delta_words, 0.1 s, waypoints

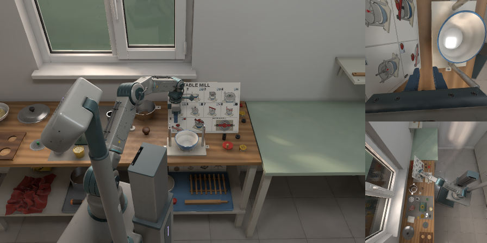R -23 1145 1307, -1 100 -9, 7 -9 -99, 29. Base. Camera 1272, 1 67 75, 100 -1 0

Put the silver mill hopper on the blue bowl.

R left 95 up 12 away 56 tipaway 14 ccw 9 tipleft 2 open 5 B500500500
